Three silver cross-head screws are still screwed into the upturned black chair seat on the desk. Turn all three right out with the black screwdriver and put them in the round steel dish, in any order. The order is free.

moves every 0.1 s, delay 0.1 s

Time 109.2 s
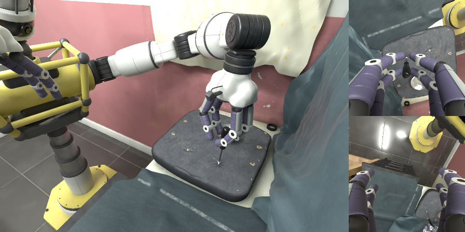C536 R389574361500600500524500597202t529383735i529616735m471616735r471384735e281509318 L542610377493600495432499574012t529519735i529482735m471476736r471522735e517562489

L508504495500458500500
L510504496500452501500
L512504496499449501500
L512504498499449500500
L511504502499451500500e500494508
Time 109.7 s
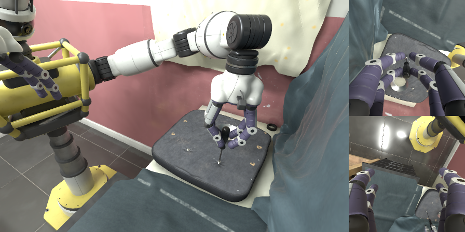C536 R389574361500600500524500597202t529383735i529616735m471616735r471384735e281509318 L547610374499600493400499497012t529519735i529482735m471476736r471522735e516559489

L511504503499451500500e499492509
L511504505499452499500
L510504506499453499500
L508504508499452499500
L507504510499452500500e499493506
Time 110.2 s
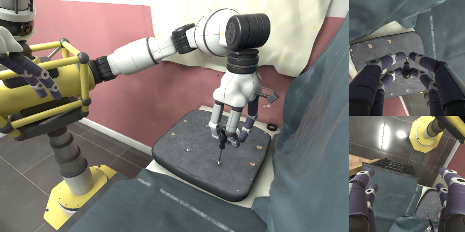C536 R389574361500600500524500597202t529383735i529616735m471616735r471384735e281509318 L552610377505600494434499425012t529519735i529482735m471476736r471522735e515556491

L505504510499452500500e498492506
L503504510500453499500e497492506
L501504511500453499500
L499504511500452499500
L498504511501451499500
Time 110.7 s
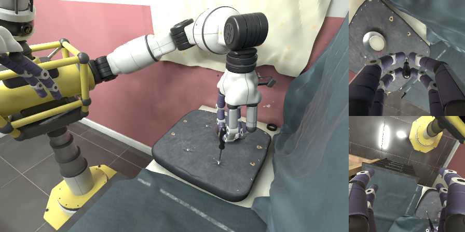C536 R389574361500600500524500597202t529383735i529616735m471616735r471384735e281509318 L553610383508600500525498403012t529519735i529482735m471476735r471522735e513551493

L496504510501451500500
L494504508500453500500e496491500
L493504507501453499500
L491504506501452499500
L491504504501452500500
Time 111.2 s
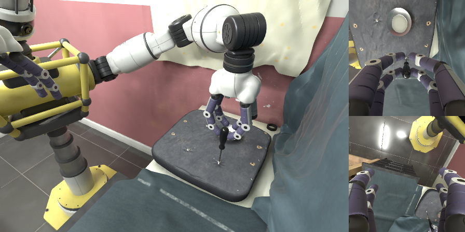C536 R389574361500600500524500597202t529383735i529616735m471616735r471384735e281509318 L549610387505600506588498453012t529519735i529482735m471476735r471522735e512547493

L491504503501453500500
L491504500501452500500e495492495
L490504498501453500500e494491495
L491504497501452501500e495493495
L492504496501453501500
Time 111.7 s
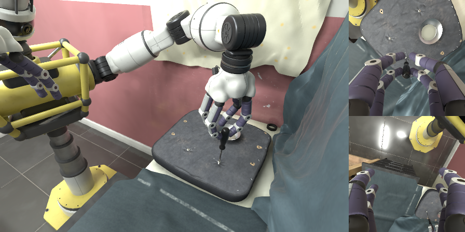C536 R389574361500600500524500597202t529383735i529616735m471616735r471384735e281509318 L544610387499600507592498538012t529519735i529482735m471476735r471522735e509544492

L493504494501452501500
L494504492501451500500
L495504491501452500500
L496504492501459501500
L498504493500469501500e496494498
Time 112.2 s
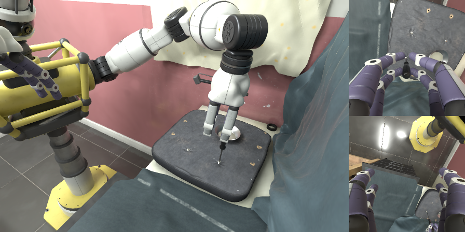C536 R389574361500600500524500597202t529383735i529616735m471616735r471384735e281509318 L540610383494600504529498596012t529519735i529482735m471476735r471522735e507540491

L500504497500482501500
hold
hold
L502501503500511501500
L502499506500525501500
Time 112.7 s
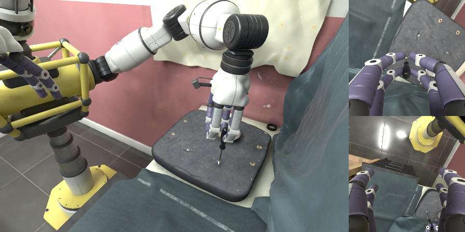C536 R389574361500600500524500597202t529383735i529616735m471616735r471384735e281509318 L539610382493600502510499600012t529519735i529482735m471476736r471522735e506538490

L503499508501536500500
L504499510501545500500
L506500509501548500500
L508500508501547500500e503506501
L509500506500547500500e502503501
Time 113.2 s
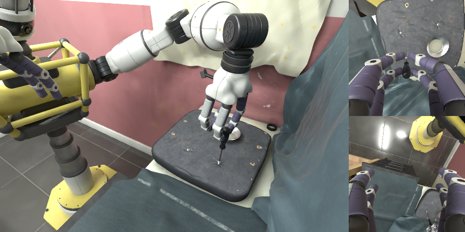C536 R390574361500600500524500597202t529383735i529616735m471616735r471384735e281509318 L543609387496600507582499557012t529519735i529482735m471476736r471522735e509543492

L509500504500546499500
L510500502501546499500
L511500500501546499500
L510500498500545499500
L510500498500546499500
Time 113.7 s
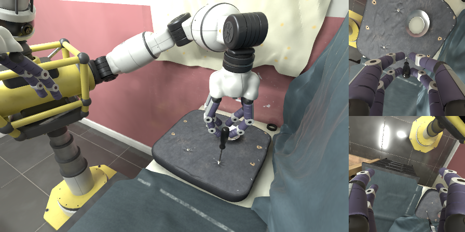C536 R389574361500600500524500597202t529383735i529616735m471616735r471384735e281509318 L548609388503600507596499471012t529519735i529482735m471476736r471522735e511547492

L509500496500546499500e503504502
L508500493500546499500e502503501
L507500492500547499500e503505501
L506501491500547499500e504507501
L505500490499546500500e504508502
